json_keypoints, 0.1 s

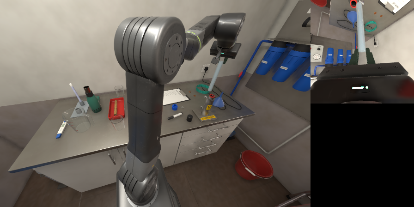R 372 -539 428, 43 -58 -69, 81 59 1, 22. Base. Camera -88 -26 610, 74 -21 -64, -28 -96 0
{"arm": {"points": [320.9, -469.4, 511.1, 355.4, -551.4, 427.8, 389.2, -526.7, 428.1]}, "base": [0.0, 0.0, 0.000]}

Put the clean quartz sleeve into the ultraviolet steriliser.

{"arm": {"points": [315.6, -493.5, 492.7, 348.3, -576.2, 409.9, 380.1, -554.8, 410.0]}, "base": [0.2, 0.0, 0.000]}
